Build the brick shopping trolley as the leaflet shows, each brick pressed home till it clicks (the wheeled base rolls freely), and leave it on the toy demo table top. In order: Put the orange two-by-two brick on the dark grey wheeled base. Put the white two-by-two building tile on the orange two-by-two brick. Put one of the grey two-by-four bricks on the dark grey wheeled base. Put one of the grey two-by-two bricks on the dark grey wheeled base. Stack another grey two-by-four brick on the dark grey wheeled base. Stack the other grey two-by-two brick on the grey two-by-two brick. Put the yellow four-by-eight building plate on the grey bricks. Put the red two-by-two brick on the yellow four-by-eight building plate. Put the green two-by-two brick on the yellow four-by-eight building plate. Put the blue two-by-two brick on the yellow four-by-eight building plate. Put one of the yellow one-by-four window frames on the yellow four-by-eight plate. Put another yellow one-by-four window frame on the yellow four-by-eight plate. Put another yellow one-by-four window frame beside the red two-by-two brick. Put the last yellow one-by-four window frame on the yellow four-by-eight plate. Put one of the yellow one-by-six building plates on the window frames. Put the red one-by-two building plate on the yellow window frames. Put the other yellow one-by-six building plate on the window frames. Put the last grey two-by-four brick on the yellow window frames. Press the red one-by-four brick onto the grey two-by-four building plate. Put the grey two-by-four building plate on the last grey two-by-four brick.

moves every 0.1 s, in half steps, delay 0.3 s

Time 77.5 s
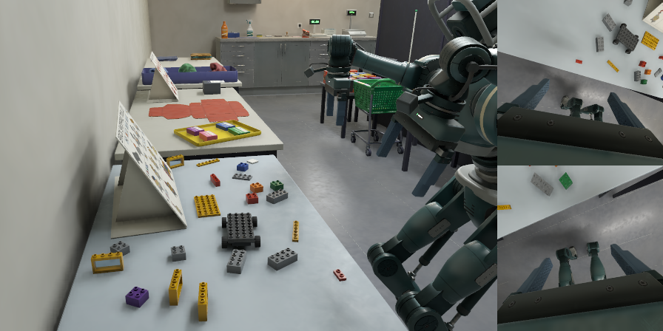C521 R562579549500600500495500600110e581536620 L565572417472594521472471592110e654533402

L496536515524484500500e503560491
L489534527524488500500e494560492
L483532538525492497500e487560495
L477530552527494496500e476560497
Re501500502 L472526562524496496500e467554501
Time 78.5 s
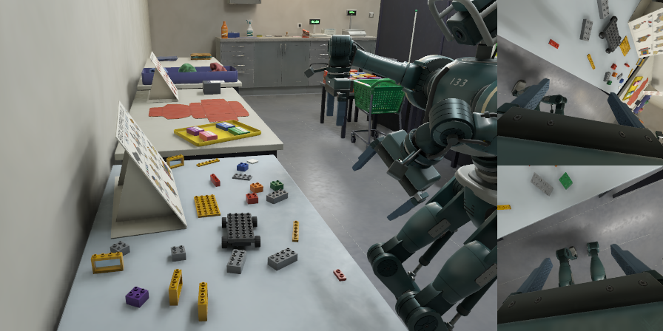C521 R562579549499600500495500600110e582536620 L559588435468579553453438563110e650563399

L478494595505510489500e433504519
L486494592501510487500e434494521
L493496585497508485500e435480522
L499498576491506484500e444476521
L502500564486504483500e444464524
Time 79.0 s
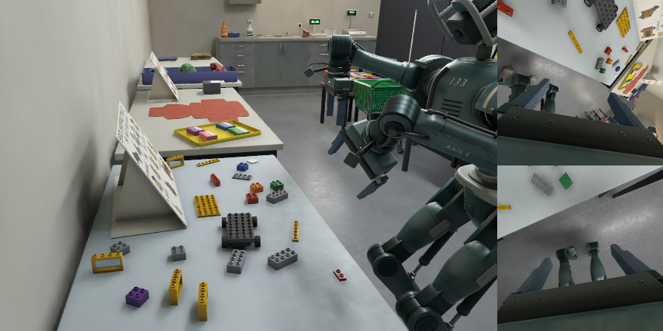C521 R562579549499600500495500600110e582536620 L551588461479576562453437562110e633568403

L506502554481502484500e451462524
L506502544480500485500e454458524
Re501500502 L508504536478496486500e461450524
L507504524474494486500e466446525
L507500514473494489500e474448523
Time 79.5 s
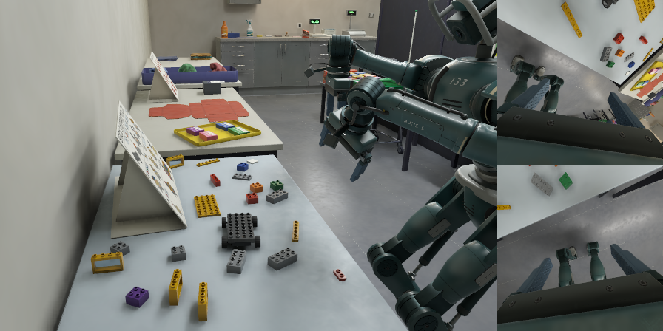C521 R562579549499600500495500600110e582536620 L551587479494584553447452570110e617560409

L506500508474492491500e476446526
L504500502474490494500e483446524
L502496496475490495500e489454520
L503494491477490499500e492454520
L501496487477488499500e497458517
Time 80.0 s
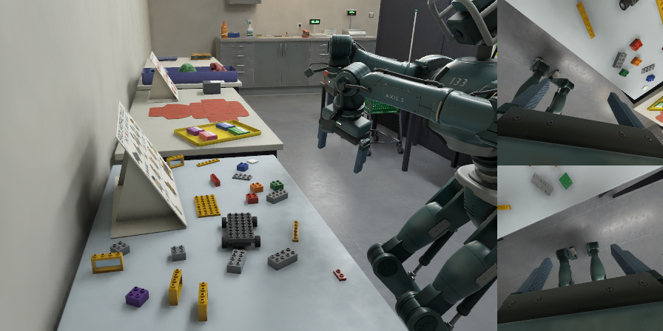C521 R562579549499600500495500600110e582536620 L553588484502595532439476575110e608546416

L500494486478488500500e496458519
L500494486481490501500e499464516
L500492486486492500500e500470514
L501494487487492499500e501474512
L500494490488492501500e501480509
